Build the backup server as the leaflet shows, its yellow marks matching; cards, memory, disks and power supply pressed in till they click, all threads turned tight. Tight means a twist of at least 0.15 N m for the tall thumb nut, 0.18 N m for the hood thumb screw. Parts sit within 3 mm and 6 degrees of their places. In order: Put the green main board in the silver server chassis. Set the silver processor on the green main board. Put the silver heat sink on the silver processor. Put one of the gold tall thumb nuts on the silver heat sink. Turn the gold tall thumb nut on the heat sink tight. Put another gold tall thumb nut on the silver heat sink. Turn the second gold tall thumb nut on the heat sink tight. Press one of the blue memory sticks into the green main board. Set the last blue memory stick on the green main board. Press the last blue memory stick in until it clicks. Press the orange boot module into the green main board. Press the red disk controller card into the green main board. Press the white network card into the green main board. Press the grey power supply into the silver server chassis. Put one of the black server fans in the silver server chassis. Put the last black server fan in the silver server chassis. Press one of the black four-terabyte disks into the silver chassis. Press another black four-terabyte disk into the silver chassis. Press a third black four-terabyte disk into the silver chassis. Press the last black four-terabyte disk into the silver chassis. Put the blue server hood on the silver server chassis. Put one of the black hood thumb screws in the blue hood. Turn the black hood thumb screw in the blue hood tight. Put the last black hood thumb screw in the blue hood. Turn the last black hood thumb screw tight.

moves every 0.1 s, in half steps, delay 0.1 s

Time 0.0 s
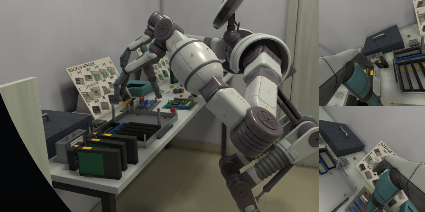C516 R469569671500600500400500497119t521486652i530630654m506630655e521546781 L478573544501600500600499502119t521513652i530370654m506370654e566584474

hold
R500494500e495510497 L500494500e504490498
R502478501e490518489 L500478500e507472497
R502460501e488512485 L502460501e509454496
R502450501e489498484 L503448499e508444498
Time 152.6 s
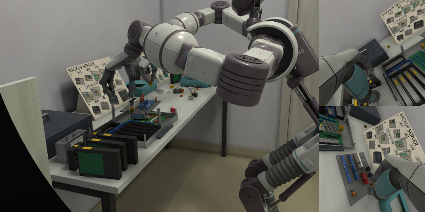C516 R484596714513594530406521475000t523547653i524572654m509556579e591506769 L460573560500600500592500460063t522483653i530401654m506400654e551542458

R527510524526528511500
R526508523528528513500
R526510523528526513500
R527512521528526513500
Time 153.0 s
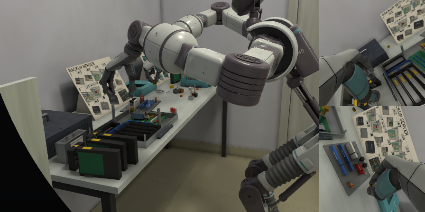C516 R489597719511589544401514497000t523547653i524572654m509556579e592508770 L460573560500600500592500460063t522483653i530401654m506400654e551542458

R526512523528528513500
R526514523526528511500e469526490
R526518523527528510500e467534493
R525520525527528510500e458526483
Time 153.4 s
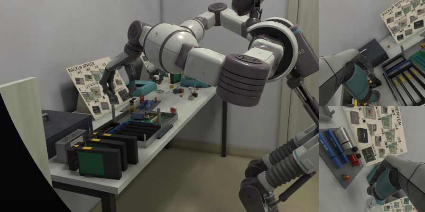C516 R495599725513581557402503518000t523547653i524572654m509556579e588509768 L460574560500600500592500460063t522483653i530401654m506400654e551542458

R523522524528528513500e454514479
R524530522529528511500t502512496
R524544522527528510500
R521562520525526509500
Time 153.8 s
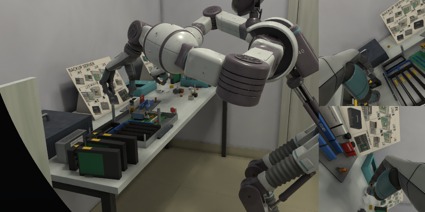C516 R500604730518571568407489536000t522547653i524572654m509556579e580514766 L460573560500600500592500460063t522483653i530401654m506400654e551542458

R513576513516516505500e449548475
R506580506e463546484
R502566501e476536490
R501544498
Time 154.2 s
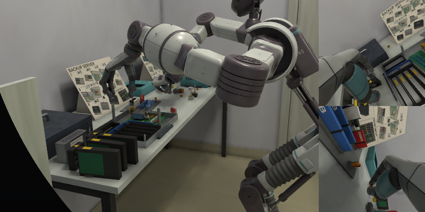C516 R503619733522566572412483544000t522547653i524572654m509556579e571523762 L460573560500600500592500460063t522483653i530401654m506400654e551542458

R503526499
hold
R500500500
hold
hold
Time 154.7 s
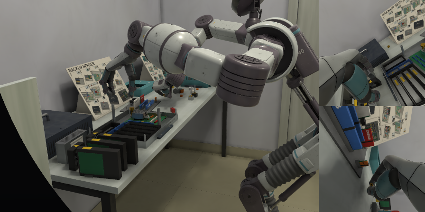C516 R503623732522566572412483543000t522547653i524572654m509556579e569527761 L460573560500600500592500460063t522483653i530401654m506400654e551542458

R500506500502500501500
R498512499
R498514499
R498512499
R501510498
